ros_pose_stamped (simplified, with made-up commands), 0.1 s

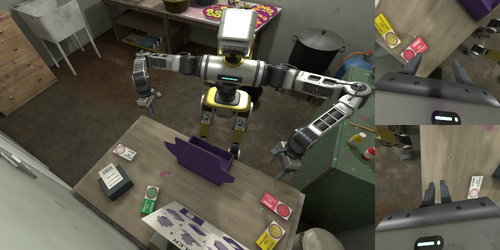R 274 -372 180, 14 14 -98, 99 0 14, 14. L 443 264 173, 17 -19 -97, -96 -25 -12, 74. Base. Camera 866 27 969, -57 -19 -80, -26 96 -5
right_pose: {position: {x: 0.2743, y: -0.3722, z: 0.1805}, orientation: {x: 0.699, y: 0.708, z: 0.100, w: 0.000}}
right_gripper: {position: 0.0139}
left_pose: {position: {x: 0.4428, y: 0.2638, z: 0.1732}, orientation: {x: 0.778, y: -0.614, z: 0.129, w: 0.022}}
left_gripper: {position: 0.0737}
base: {forward: 0.0000, left: 0.0000, turn_left: 0.000}

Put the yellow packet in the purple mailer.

right_pose: {position: {x: 0.2745, y: -0.3720, z: 0.1806}, orientation: {x: 0.698, y: 0.709, z: 0.101, w: 0.000}}
left_pose: {position: {x: 0.5078, y: 0.2713, z: 0.1699}, orientation: {x: 0.827, y: -0.535, z: 0.172, w: 0.027}}
base: {forward: -0.0002, left: 0.0000, turn_left: 0.000}
